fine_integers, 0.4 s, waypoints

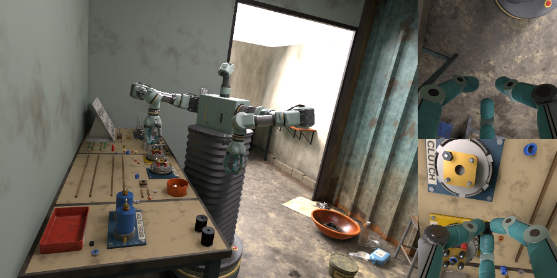R 455 -155 163, 0 0 -100, 57 -82 0, 8, tips 0 -12 146, 11 6 146, -10 5 146. L 353 311 127, 0 0 -100, -95 -32 0, 24, tips 0 20 147, 17 -10 147, -17 -10 147. Base. Camera 1381 847 550, -80 -55 -24, -58 80 13
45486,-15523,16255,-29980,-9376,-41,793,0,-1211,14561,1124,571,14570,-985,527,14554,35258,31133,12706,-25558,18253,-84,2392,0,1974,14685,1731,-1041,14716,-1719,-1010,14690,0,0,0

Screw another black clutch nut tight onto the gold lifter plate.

44444,-10347,12655,-28482,-13160,-88,0,0,-290,14090,-107,-33,13816,109,-163,13860,35245,31111,12715,-25554,18250,-84,2496,0,1975,14706,1731,-1053,14723,-1723,-1023,14686,3,18,3
